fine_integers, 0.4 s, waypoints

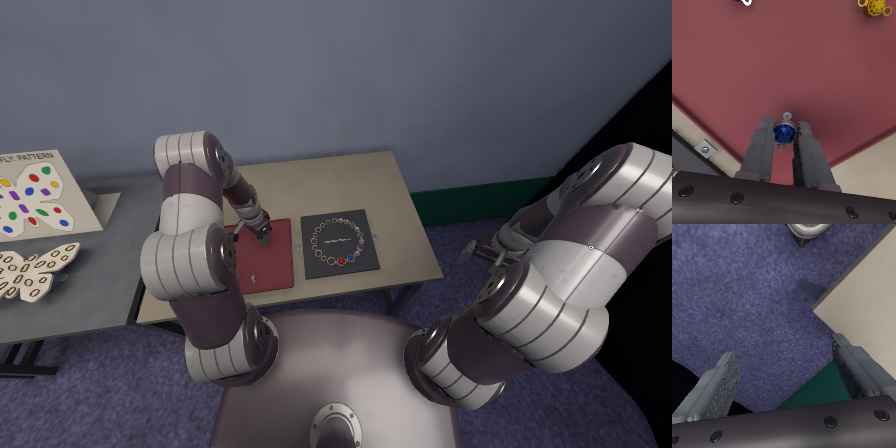R 326 -390 138, 0 0 -100, 43 91 0, 94. L 421 291 59, 0 1 -100, 58 81 0, 23. Base. Camera 13 5 791, 55 4 -83, 7 -100 0
32634,-39048,13763,-6837,-30625,-49,9400,42073,29095,5936,-9548,-29895,-94,2288,0,0,0

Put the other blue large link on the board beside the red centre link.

32635,-39045,13764,-6837,-30627,-65,9400,39799,18038,5929,-16887,-26426,-1,1801,2,0,1
